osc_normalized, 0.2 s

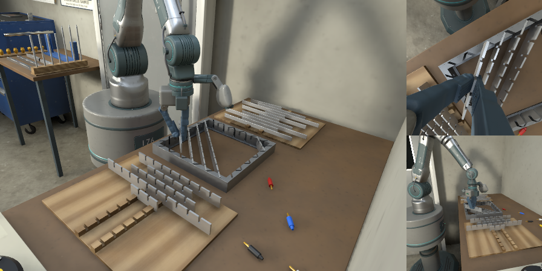R 425 -81 884, 1 1 -100, 64 77 1, 3. Base. Camera 954 -575 1273, -59 66 -47, 72 69 6

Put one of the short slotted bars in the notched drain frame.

[-0.002, 0.008, -0.014, -0.001, 0.002, -0.007, 1.00, 0.000, 0.000, 0.000]
